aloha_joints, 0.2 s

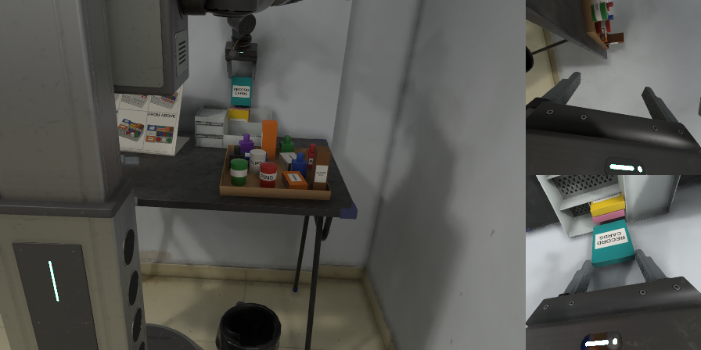R joints 94 23 -104 60 -62 -7 131, 749 -273 958, 42 -3 -91, 6 100 0, 76. L joints 9 28 -122 118 46 0 -114, 81 -56 826, 30 -95 -9, -30 -18 94, 110. Torso joints 744. Base. Camera -674 -302 1193, 91 -5 -41, -2 -100 6
[0.151, 0.497, -2.126, 2.064, 0.799, 0.004, -1.993, 1.00, 1.648, 0.405, -1.821, 1.048, -1.087, -0.117, 2.282, 0.69, 0.744, 0.000, 0.000, 0.000]

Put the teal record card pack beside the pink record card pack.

[0.151, 0.497, -2.126, 2.064, 0.799, 0.004, -1.994, 1.00, 1.633, 0.411, -1.821, 1.063, -1.068, -0.142, 2.287, 0.66, 0.744, 0.000, 0.000, 0.000]
